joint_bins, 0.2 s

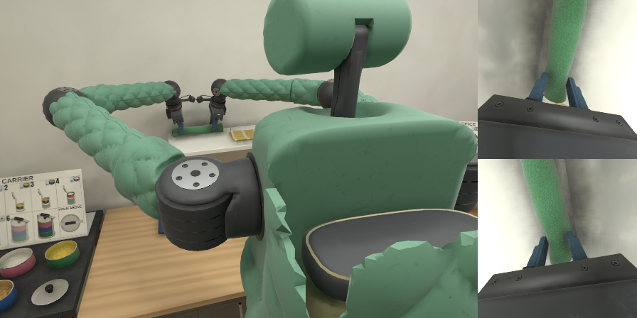R joints 96 7 -96 60 88 -66 -42, 1034 143 418, 35 20 -92, 93 7 37, 39. L joints 104 41 -107 78 95 -61 -50, 1014 293 424, 37 -14 -92, -93 -7 -36, 38. Torso joints 828. Base. Camera -357 246 850, 90 -15 -41, -17 -98 -2

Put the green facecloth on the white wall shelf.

128 128 128 129 127 128 129 123 128 128 128 128 128 129 128 118 128 128 128 128
